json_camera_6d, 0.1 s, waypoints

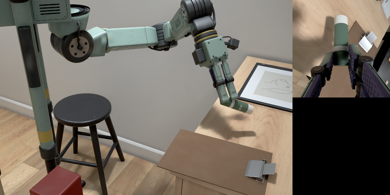R 210 -7 857, 30 95 -7, 18 -13 -97, 23. Camera 1300, 1 -87 -49
{"arm": {"position": [0.210, -0.007, 0.857], "rotation": [0.935, -0.285, 0.214, 0.184, -0.127, -0.975], "gripper": 0.023}}

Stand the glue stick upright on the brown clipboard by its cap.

{"arm": {"position": [0.201, -0.003, 0.833], "rotation": [0.890, -0.174, 0.422, 0.383, -0.219, -0.897], "gripper": 0.000}}
